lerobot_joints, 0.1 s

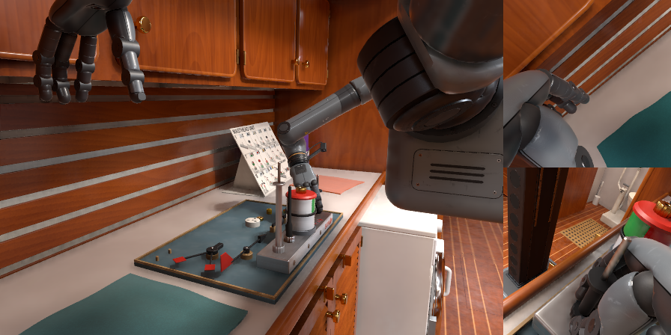R joints 73 84 -98 98 138 -78 -96, 392 -348 69, -30 -8 -95, -38 93 4, 18, tips 17 28 123, 25 61 124, 6 63 125, -14 42 56. L joints 61 138 -39 141 114 -54 35, 429 335 397, 0 0 -100, -100 0 0, 96, tips 17 13 122, 29 -106 123, 6 -107 125, -18 -107 121. Torso joints 761. Base. Camera 48 630 390, 49 -85 -20, -87 -50 -1
{"right_j1.pos": 73.3, "right_j2.pos": 84.0, "right_j3.pos": -98.0, "right_j4.pos": 97.7, "right_j5.pos": 137.8, "right_j6.pos": -78.4, "right_j7.pos": -96.4, "right_grip.pos": 18, "right_thumb_x.pos": 16.8, "right_thumb_y.pos": 28.2, "right_thumb_z.pos": 123.1, "right_index_x.pos": 24.8, "right_index_y.pos": 61.4, "right_index_z.pos": 124.2, "right_middle_x.pos": 5.6, "right_middle_y.pos": 63.2, "right_middle_z.pos": 124.6, "right_ring_x.pos": -13.5, "right_ring_y.pos": 42.5, "right_ring_z.pos": 56.3, "left_j1.pos": 61.0, "left_j2.pos": 138.4, "left_j3.pos": -38.7, "left_j4.pos": 140.9, "left_j5.pos": 114.4, "left_j6.pos": -53.7, "left_j7.pos": 34.7, "left_grip.pos": 100, "left_thumb_x.pos": 16.9, "left_thumb_y.pos": 12.6, "left_thumb_z.pos": 122.0, "left_index_x.pos": 29.1, "left_index_y.pos": -106.0, "left_index_z.pos": 123.5, "left_middle_x.pos": 5.6, "left_middle_y.pos": -106.9, "left_middle_z.pos": 124.6, "left_ring_x.pos": -18.0, "left_ring_y.pos": -107.0, "left_ring_z.pos": 121.0, "t1.pos": 760.9, "forward.pos": 0.0, "left.pos": 0.0, "turn_left.pos": 0.0}

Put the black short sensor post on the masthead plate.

{"right_j1.pos": 70.5, "right_j2.pos": 93.7, "right_j3.pos": -98.4, "right_j4.pos": 101.9, "right_j5.pos": 146.5, "right_j6.pos": -63.1, "right_j7.pos": -83.7, "right_grip.pos": 4, "right_thumb_x.pos": 16.1, "right_thumb_y.pos": 29.5, "right_thumb_z.pos": 122.6, "right_index_x.pos": 24.8, "right_index_y.pos": 60.9, "right_index_z.pos": 123.7, "right_middle_x.pos": 5.6, "right_middle_y.pos": 62.6, "right_middle_z.pos": 124.1, "right_ring_x.pos": -13.4, "right_ring_y.pos": 42.5, "right_ring_z.pos": 56.3, "left_j1.pos": 60.9, "left_j2.pos": 138.3, "left_j3.pos": -38.6, "left_j4.pos": 140.9, "left_j5.pos": 114.3, "left_j6.pos": -53.8, "left_j7.pos": 34.8, "left_grip.pos": 100, "left_thumb_x.pos": 16.9, "left_thumb_y.pos": 12.6, "left_thumb_z.pos": 122.0, "left_index_x.pos": 29.1, "left_index_y.pos": -106.0, "left_index_z.pos": 123.5, "left_middle_x.pos": 5.6, "left_middle_y.pos": -106.9, "left_middle_z.pos": 124.6, "left_ring_x.pos": -18.0, "left_ring_y.pos": -107.0, "left_ring_z.pos": 121.0, "t1.pos": 761.2, "forward.pos": -0.1, "left.pos": 0.0, "turn_left.pos": 0.0}
